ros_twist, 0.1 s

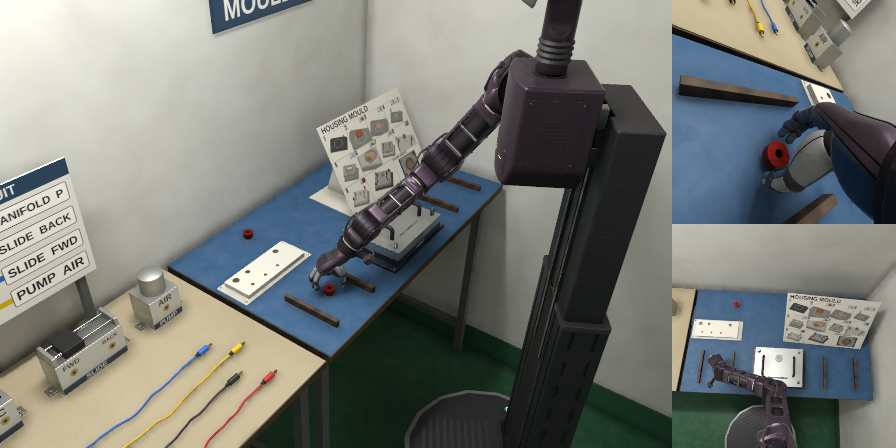R 492 -39 24, 0 0 -100, 96 27 0, 46, tips 13 10 104, 20 69 105, 5 69 105, -8 34 55, -18 33 50. Base. Camera 326 1173 1070, 10 -82 -57, -99 -12 0

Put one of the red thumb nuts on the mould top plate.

twist: {linear: {x: 0.003, y: -0.002, z: -0.012}, angular: {x: 0.00, y: 0.00, z: 0.00}}
gripper: {position: 0.046}
thumb: {thumb_x: 0.000, thumb_y: 0.000, thumb_z: 0.000}
index: {index_x: 0.000, index_y: 0.000, index_z: 0.000}
middle: {middle_x: 0.000, middle_y: 0.000, middle_z: 0.000}
ring: {ring_x: 0.000, ring_y: 0.000, ring_z: 0.000}
little: {little_x: 0.000, little_y: 0.000, little_z: 0.000}
cmd_vel: {linear: {x: 0.000, y: 0.000}, angular: {z: 0.00}}
